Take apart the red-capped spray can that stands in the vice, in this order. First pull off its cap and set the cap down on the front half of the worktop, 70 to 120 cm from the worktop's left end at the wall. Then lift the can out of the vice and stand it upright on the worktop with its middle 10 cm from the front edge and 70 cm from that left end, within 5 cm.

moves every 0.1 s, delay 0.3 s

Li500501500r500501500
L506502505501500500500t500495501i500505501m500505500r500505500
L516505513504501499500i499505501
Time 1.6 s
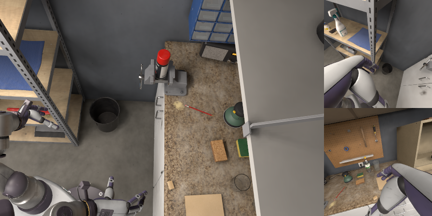C566 R493741278531571564590500457106t516488636i528615637m506616638r482616634 L411754345563577506561455434106t517512636i528385637m506384638r482384634

L523508520505502499500m500505500r500504500
L526509523506502498500t500494501i500503500m500501500
L530510525507501498500t500499500i500501500m500501500
L532510527507501498500t500501500
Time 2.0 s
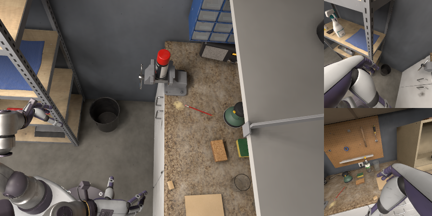C566 R493741278531571564590500456106t516488636i528615637m506616638r482616634 L416755349564577508560457432102t517508637i528390638m506389638r483389634

L534511529507502498500
L535513531508503498500
L537513532508503498500
L537513532508503498500
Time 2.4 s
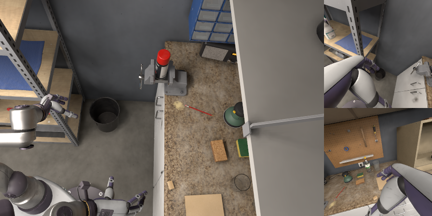C566 R493741278531571564590500456106t516488636i528615637m505616638r482616634 L428759361565575513557463427099t517506637i528391638m506390638r483389634

L537513532509503498500
L537513532509503497500
L538512532508503497500
L538512533508503497500
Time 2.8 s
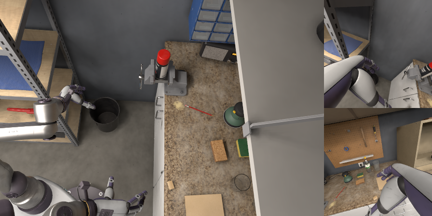C566 R493741278531571564590500456106t516488636i528615637m505616638r482616634 L444765376567572518553471420100t517507637i528391638m506390638r483390634

L538513532508504498500
L538513532508504498500
L539514533508504497500
L538514533508504497500
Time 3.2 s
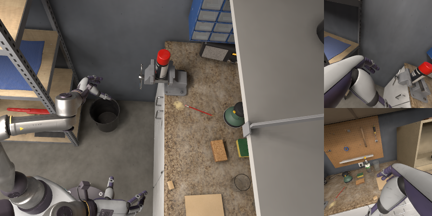C566 R493741278531571564590500456106t516488636i528615637m505616638r482616634 L460770391570568523548479415100t517507637i528391638m505390638r483390634

L538513532508504497500
L539513532508504497500
L538513531508504497500
L538514530509504497500
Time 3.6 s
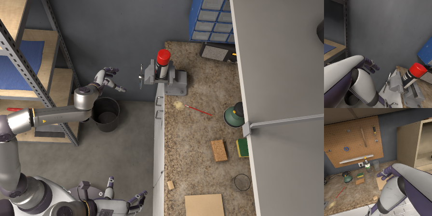C566 R493741278531571564590500456106t516488636i528615637m505616638r482616634 L476776406573563526542488410100t517507637i528391638m505390638r483390634

L536513529509504497500
L535513528508504496500
L532512525508504496500
L529512523507503497500
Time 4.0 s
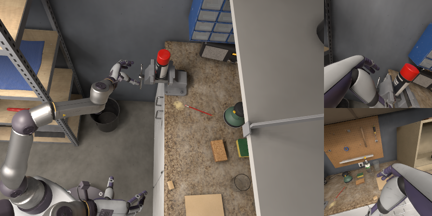C566 R493741278531571564590500456106t516488636i528615637m506616638r482616634 L492781420576558528536499407100t517507637i528391638m506390638r483390634

L525510519507503497500
L522509516507503497500
L518506513506503497500
L513505509505502498500
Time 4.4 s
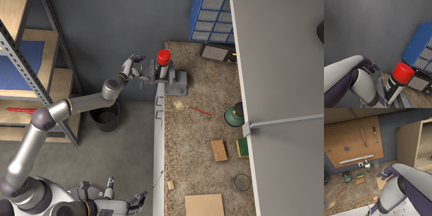C566 R493741278531571564590500456106t516488636i528615637m506616638r482616634 L506787431580553530530508405100t517507637i528391638m505390638r483390634

L508503505503502499500
L503501502501501499500
hold
hold
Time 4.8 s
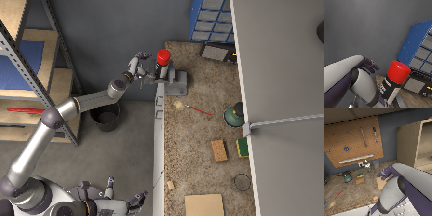C566 R493741278531571564590500456106t516488636i528615637m506616638r482616634 L512789436582548531527515405100t517507637i528391638m506390638r483390634

L501500500
L507502502t500495500i500504500m500505500r500505500
L515504505501500499500
L520505507502501498500i500504500m500505500r500505500
